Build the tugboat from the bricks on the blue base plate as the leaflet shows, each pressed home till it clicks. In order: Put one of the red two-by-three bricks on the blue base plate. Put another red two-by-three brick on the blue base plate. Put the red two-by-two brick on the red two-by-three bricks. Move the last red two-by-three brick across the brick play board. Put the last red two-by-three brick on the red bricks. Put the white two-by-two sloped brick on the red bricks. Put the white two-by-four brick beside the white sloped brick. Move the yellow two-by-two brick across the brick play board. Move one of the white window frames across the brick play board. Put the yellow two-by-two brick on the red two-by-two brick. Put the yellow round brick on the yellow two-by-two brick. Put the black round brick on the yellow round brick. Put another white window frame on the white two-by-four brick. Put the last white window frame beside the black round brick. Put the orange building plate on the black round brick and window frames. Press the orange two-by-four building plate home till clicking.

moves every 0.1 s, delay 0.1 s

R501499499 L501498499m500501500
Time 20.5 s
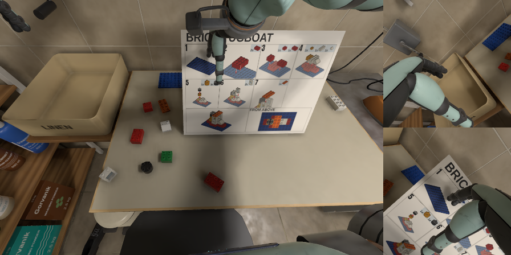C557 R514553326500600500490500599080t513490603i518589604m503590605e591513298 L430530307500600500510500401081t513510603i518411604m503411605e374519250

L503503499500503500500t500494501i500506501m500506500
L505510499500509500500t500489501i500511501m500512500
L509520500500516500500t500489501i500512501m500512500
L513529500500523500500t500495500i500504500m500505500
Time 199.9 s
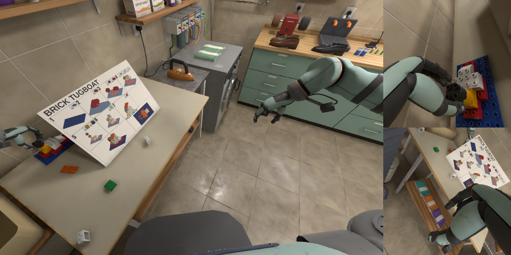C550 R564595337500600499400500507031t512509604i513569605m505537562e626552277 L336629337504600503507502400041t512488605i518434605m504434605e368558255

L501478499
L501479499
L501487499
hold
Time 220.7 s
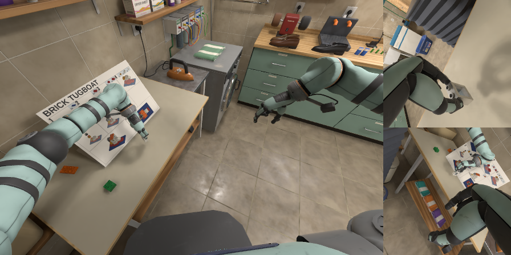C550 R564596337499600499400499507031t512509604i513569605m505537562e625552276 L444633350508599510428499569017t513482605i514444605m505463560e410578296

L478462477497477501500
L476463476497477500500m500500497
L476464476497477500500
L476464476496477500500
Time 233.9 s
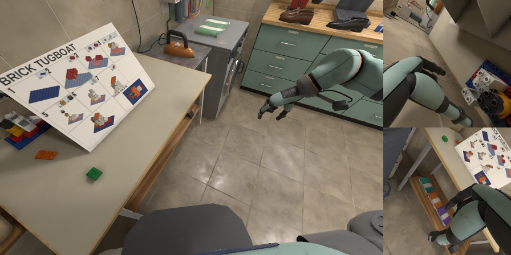C554 R565593328500600499400500507031t512509604i513569605m505537562e628547268 L335594338487599510453503412059t513510603i513412604m505464562e370557256

R501498498501500500500 L513501478505499500500i500512488
L519510472504499500500i500502494
L526517471t496502492i500503497
L530519473500498498500i500503499
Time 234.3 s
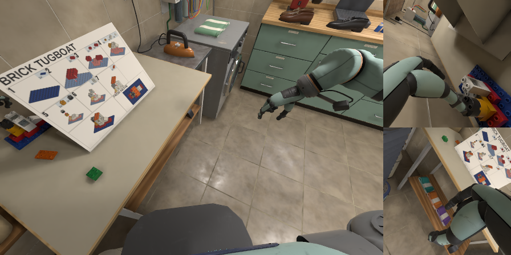C554 R565593328500600500400500507031t512509604i513569605m505537562e629546268 L342596329486598515455508411032t514491607i513430593m505464562e365554239

L533517475498494497500t499501488
L536515475496489495500t499499493
L538514476493486492500t500497495
L536515476492485491500t500496497
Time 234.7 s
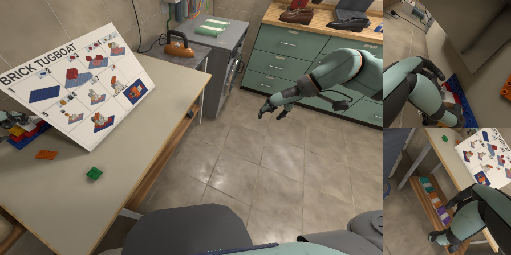C554 R565593328500600500400500507031t512509604i513569605m505537562e628547269 L357604318490599510467506406031t513492593i513433592m505464562e365542225

L530519475494484492500t500499500i500502499
R500499499 L522522476496485494500t500501500i500500499
L512518485498491496500t500499500
L504511493500496498500t500498499i500499500
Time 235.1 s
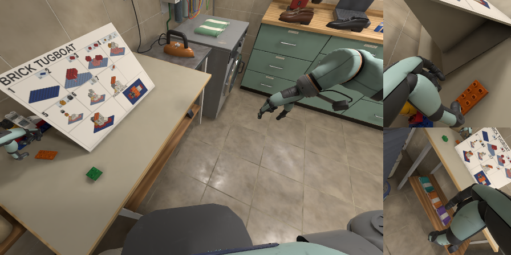C554 R565593328500600500400500507031t512509604i513569605m505537562e628547269 L369613308499600500489500401029t513490592i513434591m505464562e368528225

L500504497500498499500
hold
hold
hold
L500498499
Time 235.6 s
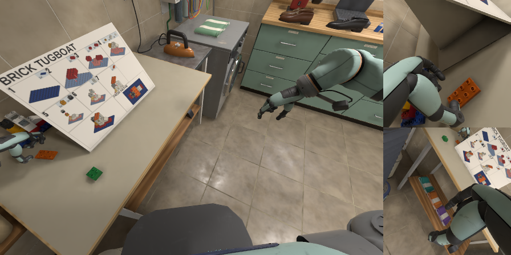C554 R565593328500600500400500507031t512509604i513569605m505537562e628547269 L369616308500600500492500400027t513488591i513434591m505464562e368529225

L500500499
L500506499
L500512499
L500515499
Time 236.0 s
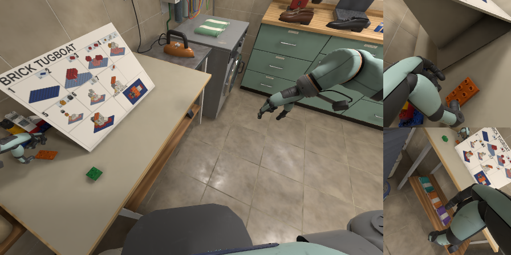C554 R565593328500600500400500507031t512509604i513569605m505537562e628547269 L369618308500600500492500400027t513488591i513434591m505464562e367532224

L500515499
L500512499
L500508498
L500504499
